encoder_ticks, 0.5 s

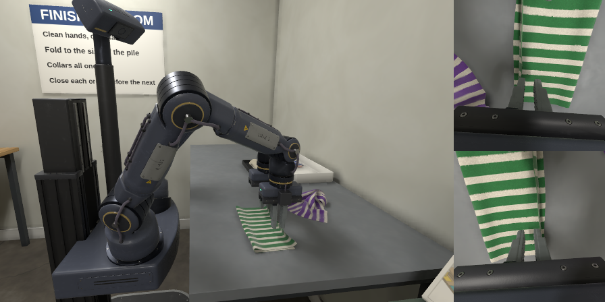R joints 13 28 26 96 -34 67 -64, 473 -211 42, 0 0 -100, 100 0 0, 14. L joints -33 51 9 73 -24 71 -40, 473 -86 43, 0 0 -100, -100 0 0, 14. Torso joints 369. Base. Camera 228 -818 401, 15 96 -22, 99 -15 1
2197,2364,2339,3138,1656,2808,1323,14,1676,2628,2150,2880,1780,2856,1589,14,369,0,0,2048

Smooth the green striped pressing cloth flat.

2204,2339,2335,3202,1641,2747,1344,13,1661,2611,2141,2946,1761,2797,1622,13,369,0,0,2048
